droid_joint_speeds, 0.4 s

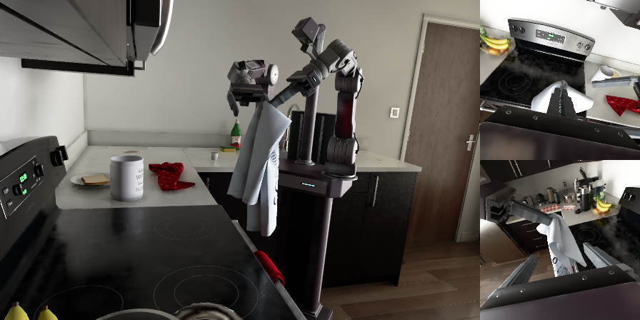R joints 1 -10 110 58 47 -75, 459 -31 1280, 61 61 -50, 71 -71 0, 109. L joints 3 8 75 39 64 -54, 522 60 1312, 55 -54 -64, -70 -71 0, 5. Torso joints 670. Camera 1478 472 1354, -86 -46 -20, -48 87 7

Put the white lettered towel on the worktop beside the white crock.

[-0.22, 0.26, -0.04, 0.18, -0.27, -0.14, 0.01, 0.01, 0.00, 0.00, 0.00, 0.01, 0.00, 0.96, 0.000]
